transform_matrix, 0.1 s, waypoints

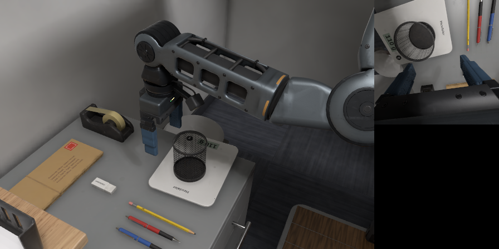R 667 201 146, 0 -1 -100, 0 100 -1, 94. Camera 345 685 651, 37 -68 -63, -88 -48 0
matrix: -1.000 -0.002 0.003 0.667 -0.002 1.000 -0.007 0.201 -0.003 -0.007 -1.000 0.146; gripper: 0.094

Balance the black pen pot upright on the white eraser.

matrix: -1.000 -0.001 -0.001 0.622 -0.001 1.000 -0.001 0.164 0.001 -0.001 -1.000 0.108
